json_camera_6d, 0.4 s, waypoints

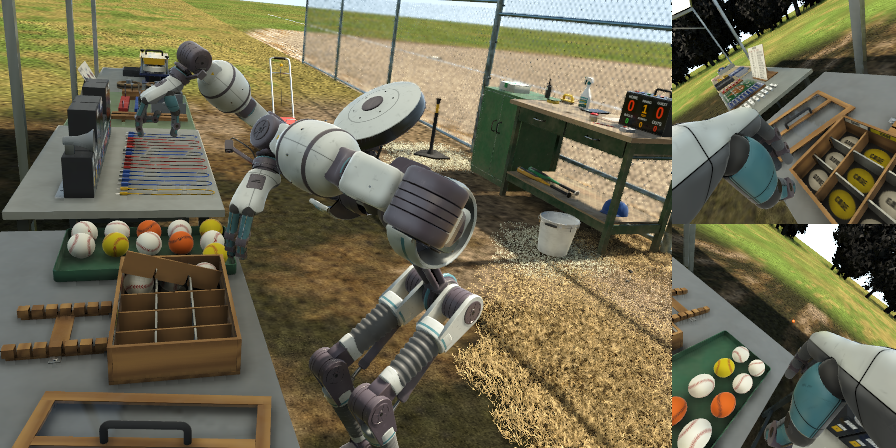R -547 -284 1762, -10 93 35, -89 7 -46, 50, tips 21 9 153, 21 106 155, 9 54 93. L -206 48 1233, -19 93 32, 6 -31 95, 22, tips 21 -36 153, 33 -78 155, 9 -79 155. Base. Camera 756, 10 -93 -36
{"right": {"position": [-0.547, -0.284, 1.762], "rotation": [0.452, 0.353, -0.819, -0.886, 0.073, -0.458], "gripper": 0.050, "thumb": [0.021, 0.009, 0.153], "index": [0.021, 0.106, 0.155], "middle": [0.009, 0.054, 0.093]}, "left": {"position": [-0.206, 0.048, 1.233], "rotation": [-0.980, -0.201, 0.000, 0.064, -0.310, 0.949], "gripper": 0.022, "thumb": [0.021, -0.036, 0.153], "index": [0.033, -0.078, 0.155], "middle": [0.009, -0.079, 0.155]}, "base": [0.000, 0.000, 0.000]}

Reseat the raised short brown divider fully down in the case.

{"right": {"position": [-0.547, -0.284, 1.763], "rotation": [0.453, 0.351, -0.820, -0.886, 0.072, -0.458], "gripper": 0.051, "thumb": [0.021, 0.010, 0.153], "index": [0.021, 0.106, 0.155], "middle": [0.009, 0.054, 0.092]}, "left": {"position": [-0.312, 0.026, 1.338], "rotation": [-0.965, -0.158, -0.211, -0.148, -0.336, 0.930], "gripper": 0.021, "thumb": [0.021, -0.036, 0.153], "index": [0.033, -0.078, 0.155], "middle": [0.009, -0.080, 0.155]}, "base": [0.000, 0.000, 0.000]}
